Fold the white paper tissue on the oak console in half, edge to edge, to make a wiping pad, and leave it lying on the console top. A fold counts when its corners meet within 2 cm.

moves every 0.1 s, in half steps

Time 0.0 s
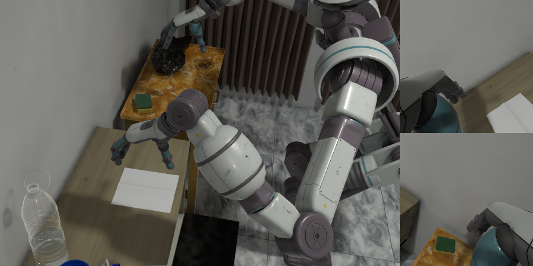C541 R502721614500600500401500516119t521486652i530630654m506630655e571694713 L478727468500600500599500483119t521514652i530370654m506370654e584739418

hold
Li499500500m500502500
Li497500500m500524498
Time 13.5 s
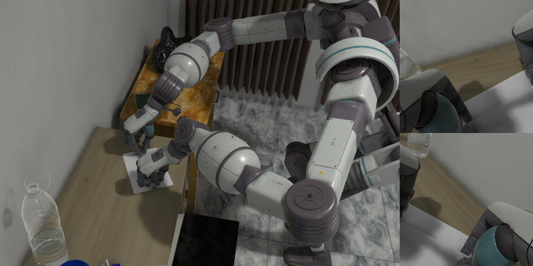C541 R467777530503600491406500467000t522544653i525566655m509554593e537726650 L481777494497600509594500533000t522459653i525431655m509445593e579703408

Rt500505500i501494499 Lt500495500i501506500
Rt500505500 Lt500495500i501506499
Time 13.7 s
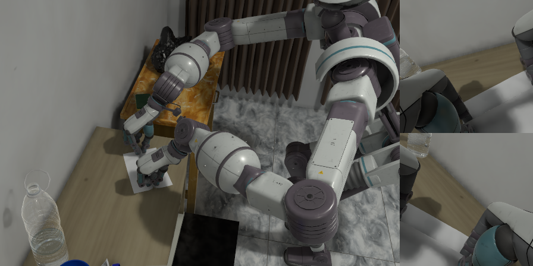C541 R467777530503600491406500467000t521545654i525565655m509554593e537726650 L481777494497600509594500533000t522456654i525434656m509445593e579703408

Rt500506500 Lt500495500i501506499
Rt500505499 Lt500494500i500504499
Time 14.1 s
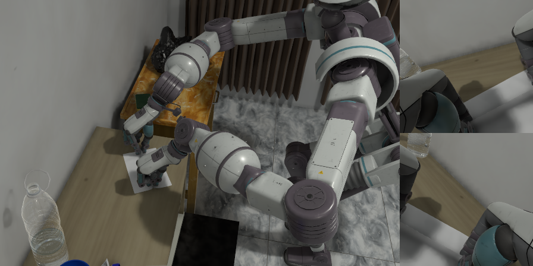C541 R467777530503600491406500467000t521545654i525564655m509554592e537726650 L481777494497600509594500533000t521454654i525434655m509445593e579703408

R502494500500500502500t501517494i502485494 L500494500t501491497i501508497m500500499
R502488500499500504500m500500496 L500488500499500502500t501486496i502513496m500501496
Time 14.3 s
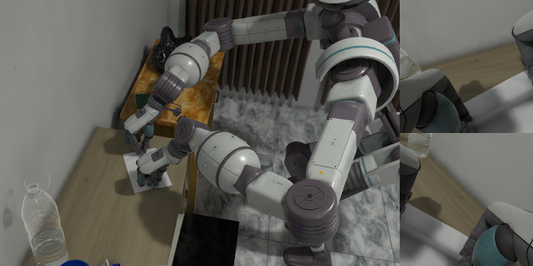C541 R467776530502600491406499467000t521544654i525563654m509553589e537726650 L480777494497600509594500533000t521455654i525436655m509445592e579703408

R502478500496500509500m500500496 L500478500496500509500t501483495i502514495
R500472502495500514500m500500496 L502472501496500516500i502514495m500500496
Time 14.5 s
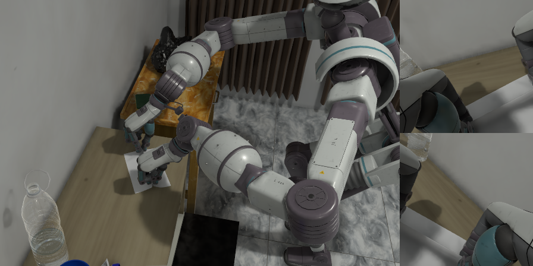C541 R467774530499599489406495467000t521544654i525562654m509554587e537726652 L480774494493599508594504533000t521454654i525435655m509446589e580702407

R498462500494500518500i502487495m500500496e503496520 L499464502495500520500m500500496
R494456500493500522500m500500496e503494520 L494456500491500521500m500500496
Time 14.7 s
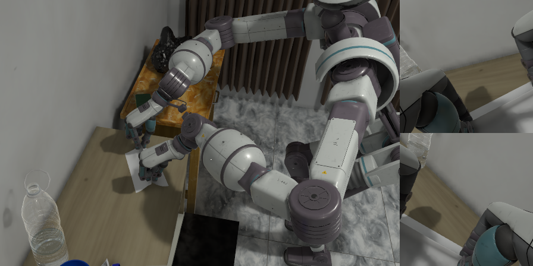C541 R467770530492599487406488467000t521544654i525562654m509554584e538726654 L480770494486599506594512533000t521454654i525435655m509446587e581702407

R483456498490500525500m500500496e507500519 L483454498490500525500m500500496
R470458495489500530500m500500496 L470456495489500530500m500500496
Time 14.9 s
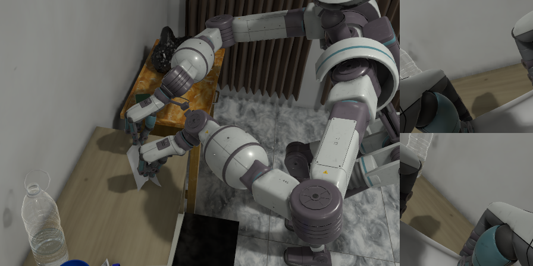C541 R464765529482597483408478468000t521544654i525562654m509554582e538726656 L477765493476597502592522532000t521454654i525435655m509446584e582701406

R455466493489500532500m500501497 L455466493488500532500m500500496
R440476491489500536500 L438476491488500534500m500500496e480512511
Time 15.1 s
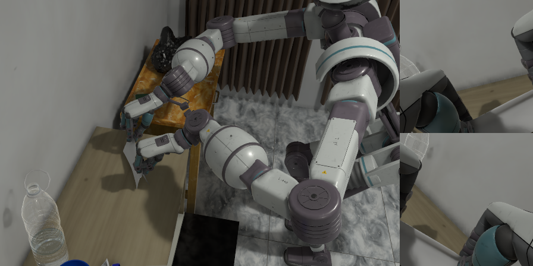C541 R458761528471594480411466469000t521544654i525562654m509554580e539727656 L472761492465594498589534531000t521454654i525435655m509446581e581702407

R429488489487500536500m500502499 L429488489487500536500m500499497
R427498490487500536500e514546484 L427496490487500538500
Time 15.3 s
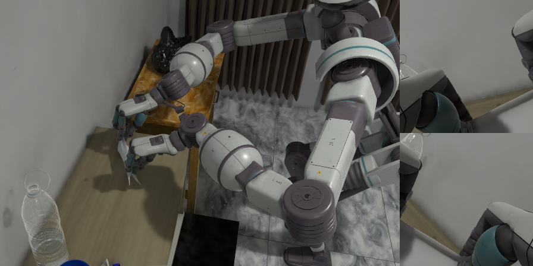C541 R450760527460588476416454471000t521544654i525562654m509555579e540731655 L464760491453588493584546529000t521454654i525435655m509445580e578704408

R440504491488500534500e516548483 L442504492488500534500m500498499
R459506494489500530500 L460506496490500527500m500499499
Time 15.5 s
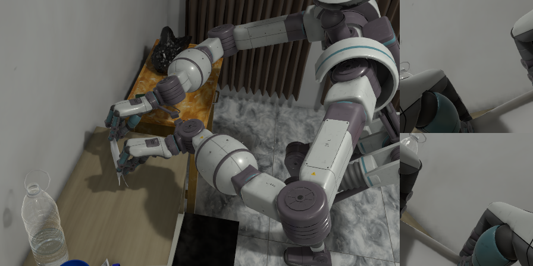C541 R444760526450582472422443473000t521544654i526561654m509556579e542735653 L457760490444582490578556527000t521454654i525435655m509444579e576707410

R479506497492500518500 L479506497494500518500
hold
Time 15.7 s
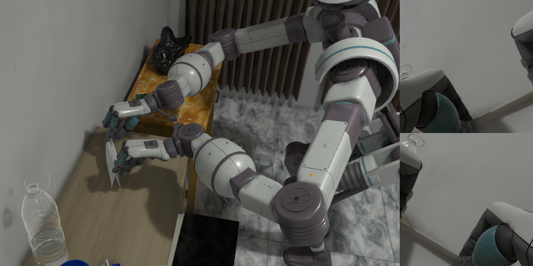C541 R442760526446579470425439474000t521544654i526561654m509556579e543739653 L455760490440579489575561527000t521454654i525435655m509444579e575709411

hold
R500502500500500502500
